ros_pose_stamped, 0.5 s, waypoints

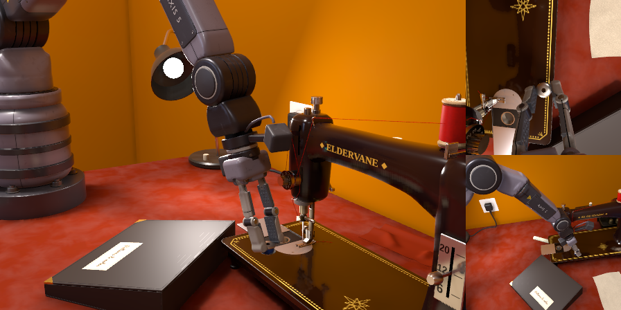R 529 203 837, 29 14 -95, 28 -96 -5, 20. Camera 1009 -119 1093, -84 48 -26, 50 87 0
pose: {position: {x: 0.5290, y: 0.2026, z: 0.8369}, orientation: {x: -0.977, y: -0.138, z: -0.153, w: 0.048}}
gripper: {position: 0.0197}

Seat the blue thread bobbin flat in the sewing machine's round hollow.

pose: {position: {x: 0.4554, y: 0.2268, z: 0.8338}, orientation: {x: -0.989, y: -0.062, z: -0.134, w: 0.024}}
gripper: {position: 0.0149}
